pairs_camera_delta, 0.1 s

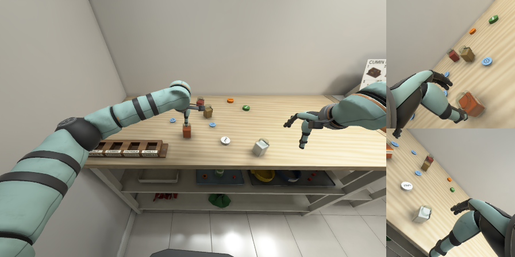R 345 21 440, 1 74 68, 6 -68 73, 81, tips 13 -10 103, 18 89 104, 3 90 105. L -31 -44 608, 1 73 68, 0 68 -73, 60, tips 13 -3 105, 18 -75 105, 4 -75 105. Base. Camera 496, -1 -73 -68

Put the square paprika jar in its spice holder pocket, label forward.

R: rotation rx=+0.1 ry=+0.0 rz=+0.0 thumb thumb_x=+0 thumb_y=+0 thumb_z=+0 index index_x=+0 index_y=+0 index_z=+0 | L: position x=+0 y=+7 z=+7 grip=+1 thumb thumb_x=+0 thumb_y=+0 thumb_z=+0 middle middle_x=+0 middle_y=-1 middle_z=+0
